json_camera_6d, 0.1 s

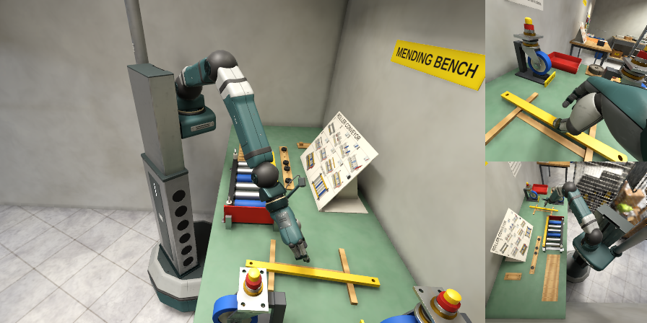R 172 248 674, 50 76 43, -5 52 -85, 17, tips 15 24 124, 15 69 126, 7 44 75. Base. Camera 654, 2 -86 -52
{"arm": {"position": [0.172, 0.248, 0.674], "rotation": [0.867, -0.400, -0.297, -0.055, 0.516, -0.855], "gripper": 0.017, "thumb": [0.015, 0.024, 0.124], "index": [0.015, 0.069, 0.126], "middle": [0.007, 0.044, 0.075]}, "base": [0.000, 0.000, 0.000]}

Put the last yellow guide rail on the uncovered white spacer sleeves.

{"arm": {"position": [0.172, 0.248, 0.674], "rotation": [0.866, -0.402, -0.297, -0.052, 0.517, -0.854], "gripper": 0.017, "thumb": [0.015, 0.025, 0.124], "index": [0.015, 0.069, 0.126], "middle": [0.007, 0.044, 0.075]}, "base": [0.042, -0.001, -0.067]}
